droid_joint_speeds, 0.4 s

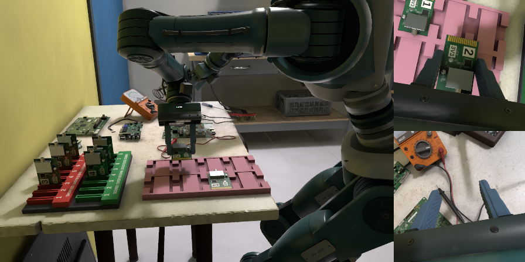R joints 59 54 -70 118 -150 79 75, 532 -243 841, 68 -12 -72, -19 -98 -2, 58. L joints 91 22 -115 100 98 -102 17, 353 177 783, -31 54 -78, 87 50 0, 49. Torso joints 300. Base. Camera -43 876 1116, 42 -84 -33, -90 -44 -2

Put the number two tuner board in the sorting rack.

[0.00, 0.00, 0.00, 0.00, 0.00, 0.00, 0.00, 0.47, 0.31, 0.70, 0.06, 0.16, -0.23, 0.26, -0.60, 0.65, 0.000, 0.000, 0.000, 0.000]
